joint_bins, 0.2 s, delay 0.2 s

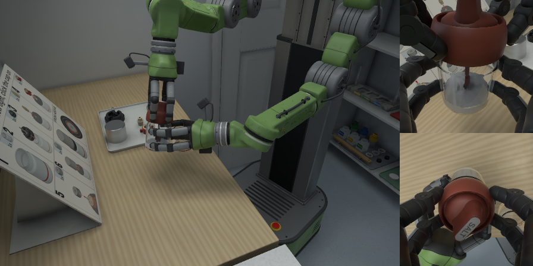R joints -18 0 80 30 148 110 -77, 605 -15 177, 29 16 -94, -46 -84 -29, 48, tips 19 -31 146, 18 33 146, -18 34 146, -18 -33 146. L joints 0 -3 24 70 97 -63 2, 619 -2 126, 59 -79 -13, -78 -53 -34, 56, tips 19 37 146, 18 -35 146, -18 -36 146, -18 37 146. Torso joints 724. Base. Camera 962 533 571, -55 -61 -58, -74 68 -1

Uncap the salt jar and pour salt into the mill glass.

128 128 133 124 128 128 70 67 128 128 128 128 128 128 128 128 128 128 128 128 128 128 127 132 126 127 132 83 128 128 128 128 128 128 128 128 128 128 128 128 125 128 128 128
